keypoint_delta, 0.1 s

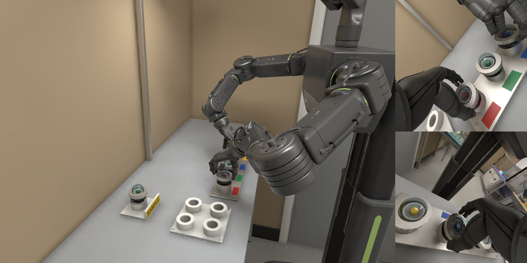R 149 477 982, 0 100 0, 81 0 -58, 61, tips 12 2 104, 20 76 105, 5 76 105, -8 33 55, -18 33 50. L 96 477 810, 0 100 1, 82 0 -57, 60, tips 12 -3 104, 20 -75 105, 5 -75 105, -8 -34 54, -18 -34 47. Base. Camera 547, 0 37 93, 100 -1 0

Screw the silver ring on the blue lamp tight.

R501500499503499499496499505t500500500i500500500m500500500r500500500l500500500 L501500500496501503502501496t500500500i500500500m500500500r500500501l500500501 B500500500
